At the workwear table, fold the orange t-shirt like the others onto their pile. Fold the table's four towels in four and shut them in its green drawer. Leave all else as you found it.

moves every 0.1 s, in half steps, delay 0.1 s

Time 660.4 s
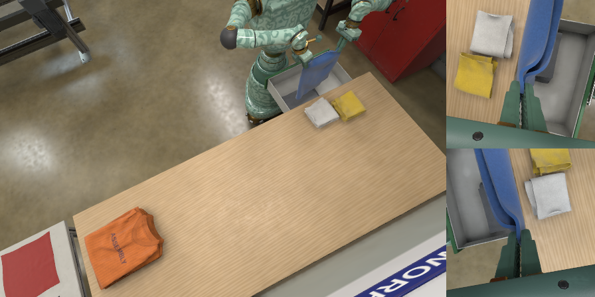C569 R582773458535594499543483412004e491713454 L625773479479594471456517588005e685751540

hold
hold
hold
hold
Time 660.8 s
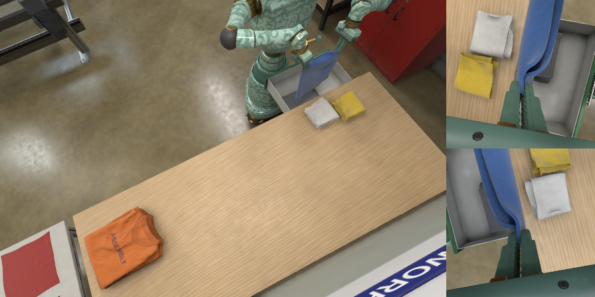C569 R583773458535594499543483412004e491713454 L625773479479594471456517588005e685751540

hold
hold
hold
hold
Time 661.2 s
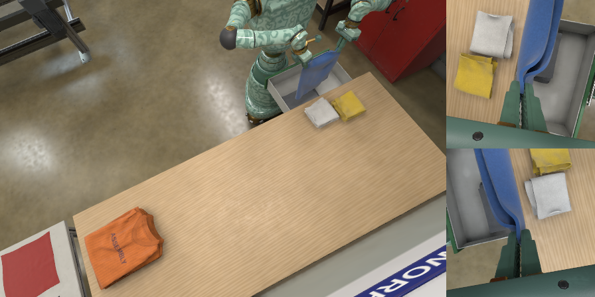C569 R582773458535594499543483412004e491713454 L625773479479594471456517588005e685751540

hold
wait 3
R497500504 L497500504
R490508516501500502500 L490508516503500501500
R481516529504500505500 L481516529504500500500
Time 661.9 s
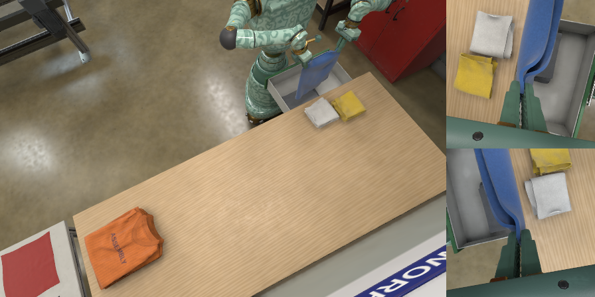C569 R582773459535594499543483412004e491713454 L625773480479594472456517588005e685751540

R477518535504502505500 L476518534507500501500
R475520536504502505500 L474518535507500501500
R474520535505500506500 L475520536507500501500
R474520535507500505500 L477520535507500501500
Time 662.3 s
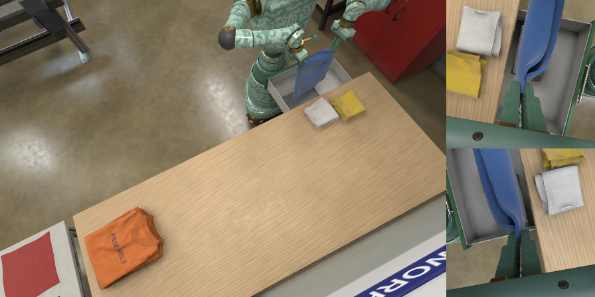C569 R577778466532595502543487411004e489713455 L620778487479595476457513589005e685752541

R477520535506502504500 L477518535509500500500
R477520535504502505500 L476518534509500500500
R477526535505500506500 L477524535510500502500
R480530536508500507500 L480532536510498502500e497524504
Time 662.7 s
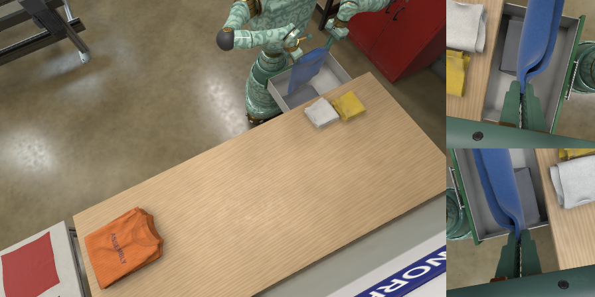C569 R572782474528596505543492410004e487715455 L614782494479596482457507590005e685753540

R482532537508500507500 L482534537510498502500
R484534536508500507500 L482532537510500502500
R482534537508500507500 L482532537510500502500
R482534537510500506500 L482534537511500504500
